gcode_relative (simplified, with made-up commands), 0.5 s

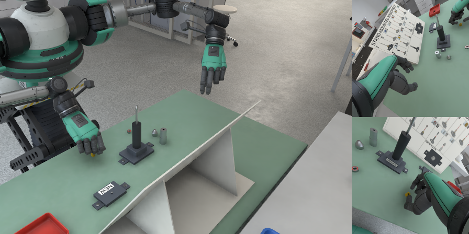R 413 -89 17, 3 7 -100, 100 0 3, 10, tips 17 29 106, 18 65 108, 7 43 74, -10 41 66, -21 39 59. L 566 263 173, 1 -1 -100, -58 82 -2, 38, tips 15 -20 124, 24 -73 125, 6 -73 125, -9 -40 66, -21 -39 60. Base. Camera 1066 -528 656, -51 66 -55, 76 64 6

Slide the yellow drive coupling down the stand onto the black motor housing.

T1 G91 G1 X0.1 Y-0.2 Z-18.1 A0.0 B0.0 C0.0 S0.4
T1 M100 (thumb) 0.1 5.0 0.1
T1 M100 (index) 1.4 -9.0 0.2
